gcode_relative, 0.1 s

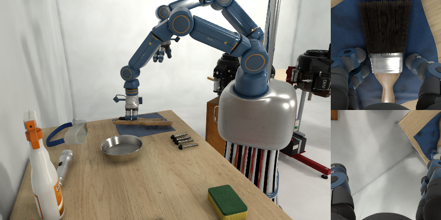R 486 87 275, 0 0 -100, 0 100 0, 115, tips 0 -72 116, 15 70 117, -15 70 117. L 518 366 24, 0 0 -100, 39 -92 0, 57, tips 0 41 115, 15 -38 117, -15 -39 117. Camera -77 1245 450, 41 -84 -35, -90 -43 -2

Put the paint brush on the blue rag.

T2 G91 G1 X0.2 Y0.0 Z1.3 A0.0 B0.0 C0.0 S60.0
